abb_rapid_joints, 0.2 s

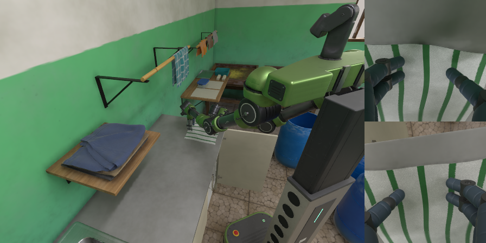R joints -38 38 57 -39 -84 -99, 623 110 946, 4 4 -100, -74 67 0, 59, tips 0 -39 145, 12 37 146, -12 37 146. L joints 8 43 47 34 -68 124, 750 248 947, -4 -4 -100, 74 -67 0, 59, tips 0 39 146, 12 -37 147, -12 -37 147. Torso joints 713. Base. Camera -416 706 1838, 79 -26 -56, -34 -94 -5
T_ROB_R: MoveAbsJ [-37.6,37.7,56.9,-39.2,-84.4,-98.9], vmax, fine, tool0;
T_ROB_R: g_MoveTo 58.7;
T_ROB_R: Set_thumb [0.0,-38.5,145.2];
T_ROB_R: Set_index [11.5,37.4,146.2];
T_ROB_R: Set_middle [-11.5,37.3,146.4];
T_ROB_L: MoveAbsJ [7.6,43.4,46.8,34.0,-67.5,124.5], vmax, fine, tool0;
T_ROB_L: g_MoveTo 59.0;
T_ROB_L: Set_thumb [0.0,39.0,145.6];
T_ROB_L: Set_index [11.5,-37.2,146.6];
T_ROB_L: Set_middle [-11.5,-37.1,146.8];
Set_torso [713.3];
Set_base [0.0,0.0,0.0];

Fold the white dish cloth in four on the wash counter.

T_ROB_R: MoveAbsJ [-38.0,40.0,51.4,-39.7,-84.4,-98.5], vmax, fine, tool0;
T_ROB_R: g_MoveTo 59.0;
T_ROB_R: Set_thumb [0.0,-38.0,145.3];
T_ROB_R: Set_index [11.5,36.8,146.3];
T_ROB_R: Set_middle [-11.5,37.6,146.4];
T_ROB_L: MoveAbsJ [7.0,41.0,49.9,32.5,-66.0,124.1], vmax, fine, tool0;
T_ROB_L: g_MoveTo 59.3;
T_ROB_L: Set_thumb [0.0,38.4,145.6];
T_ROB_L: Set_index [11.5,-36.8,146.7];
T_ROB_L: Set_middle [-11.5,-36.7,146.8];
Set_base [0.0,0.1,0.0];
